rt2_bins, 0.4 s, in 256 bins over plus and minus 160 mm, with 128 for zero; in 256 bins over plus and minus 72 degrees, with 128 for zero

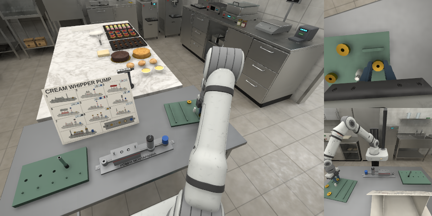R 534 -354 30, 0 0 -100, -99 17 0, 28. Base. Camera 1 119 715, 68 -27 -68, -37 -93 0

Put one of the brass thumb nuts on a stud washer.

0 125 175 149 128 128 123 212 128 128 128
